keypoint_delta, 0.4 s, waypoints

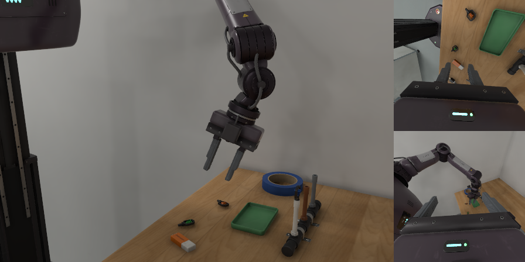R -193 -127 629, 62 40 68, 70 10 -70, 110. L 46 325 785, -36 93 -3, 88 33 -35, 42. Camera 469, 0 29 96, 100 1 0

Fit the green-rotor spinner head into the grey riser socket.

R500500500500500500500500500 L491532527477487459503501504
